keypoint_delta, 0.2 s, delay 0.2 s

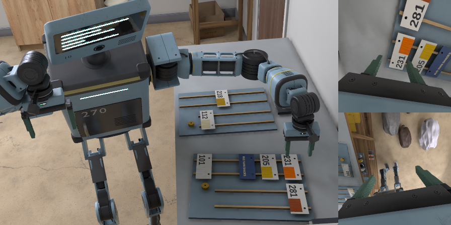R -407 725 939, 0 100 0, -97 0 -24, 110. L 365 1005 1068, 0 100 0, -100 0 7, 66. Base. Camera 1088, -5 59 80, 100 9 0

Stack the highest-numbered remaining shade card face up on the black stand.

R500500500 L475512398502501501501500499 B500500500
